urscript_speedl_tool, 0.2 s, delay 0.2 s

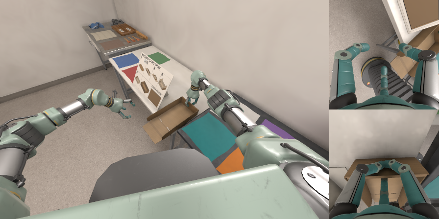R 198 658 562, -6 99 -9, 12 -8 -99, 2, tips 0 -5 145, 6 2 146, -14 9 146. L -244 596 457, 42 85 31, 69 -53 50, 76, tips 0 46 147, 40 -23 147, -40 -23 147. Base. Head -10 52. Camera 1500, 0 79 61, 100 0 0

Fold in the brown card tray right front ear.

speedl(in_tool([-0.004, 0.000, 0.005, 0.07, 0.10, 0.00]), a=5) # right
rq_move(198) # right
set_thumb([0.000, 0.000, 0.000]) # right
set_index([0.000, 0.000, 0.000]) # right
set_middle([0.000, 0.000, 0.000]) # right
speedl(in_tool([-0.087, 0.020, 0.040, 0.00, 0.00, 0.00]), a=5) # left
rq_move(119) # left
set_thumb([0.000, 0.000, 0.000]) # left
set_index([0.000, 0.000, 0.000]) # left
set_middle([0.000, 0.000, 0.000]) # left
set_base([0.000, 0.000, 0.00])
set_head([0.00, 0.00])
